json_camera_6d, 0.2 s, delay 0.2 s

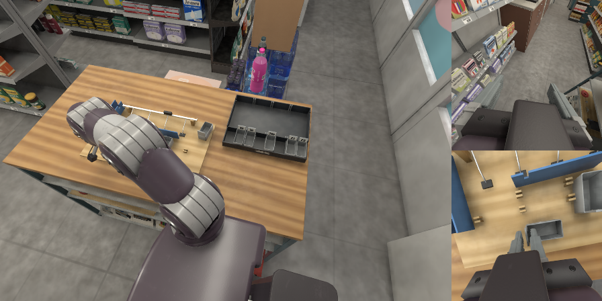R -427 -23 939, 10 22 97, 96 24 -16, 18. L -489 589 257, -87 23 44, 5 -85 53, 94. Base. Head -75 58. Camera 1713, 0 -53 -85
{"right": {"position": [-0.427, -0.023, 0.939], "rotation": [0.268, -0.945, 0.186, 0.958, 0.241, -0.158], "gripper": 0.018}, "left": {"position": [-0.489, 0.589, 0.257], "rotation": [-0.497, -0.480, -0.723, 0.047, -0.847, 0.530], "gripper": 0.094}, "base": [0.000, 0.000, 0.000], "head": [-1.311, 1.015]}

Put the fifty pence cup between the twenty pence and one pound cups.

{"right": {"position": [-0.428, -0.023, 0.940], "rotation": [0.268, -0.945, 0.186, 0.958, 0.240, -0.157], "gripper": 0.000}, "left": {"position": [-0.488, 0.590, 0.257], "rotation": [-0.497, -0.480, -0.723, 0.047, -0.847, 0.530], "gripper": 0.094}, "base": [0.000, 0.000, 0.000], "head": [-1.311, 1.015]}
